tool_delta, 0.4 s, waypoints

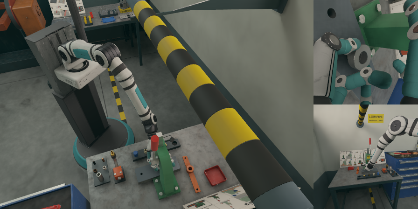R -7 1003 480, 24 60 -76, -84 -26 -47, 61, tips 0 -27 146, 86 -28 147, 35 48 147, -17 24 148, 20 7 93. Base. Camera 1065, -2 73 68, 100 3 0

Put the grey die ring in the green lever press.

R499499500491496507485t500507497i500500500m500500500r506489495l500500500 B500500500
